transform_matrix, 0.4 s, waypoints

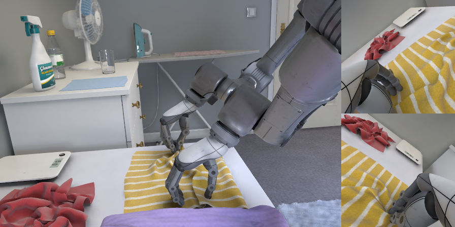R 636 -136 224, 2 1 -100, 100 -4 2, 0, tips 18 45 133, 26 56 136, 9 57 136, -11 52 132. L 612 102 209, 2 0 -100, -100 -1 -2, 46, tips 14 -20 134, 25 -82 135, 7 -82 135, -12 -83 132. Base. Camera 677 683 581, -4 -96 -29, -100 6 -6
right matrix: 0.035 0.999 0.021 0.636 0.999 -0.035 0.010 -0.136 0.011 0.020 -1.000 0.224; gripper: 0.000; thumb: 0.018 0.045 0.133; index: 0.026 0.056 0.136; middle: 0.009 0.057 0.136; ring: -0.011 0.052 0.132
left matrix: 0.011 -1.000 0.018 0.612 -1.000 -0.012 -0.004 0.102 0.004 -0.018 -1.000 0.209; gripper: 0.046; thumb: 0.014 -0.020 0.134; index: 0.025 -0.082 0.135; middle: 0.007 -0.082 0.135; ring: -0.012 -0.083 0.132
base: 0.000 0.000 0.000

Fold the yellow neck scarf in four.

right matrix: 0.035 0.999 0.021 0.636 0.999 -0.035 0.010 -0.136 0.011 0.020 -1.000 0.226; thumb: 0.023 0.083 0.112; index: 0.019 0.031 0.123; middle: 0.006 0.042 0.129
left matrix: 0.012 -1.000 0.021 0.613 -1.000 -0.012 -0.008 0.102 0.008 -0.020 -1.000 0.212; gripper: 0.048; thumb: 0.013 -0.019 0.134; index: 0.025 -0.083 0.135; middle: 0.007 -0.083 0.135; ring: -0.011 -0.083 0.132
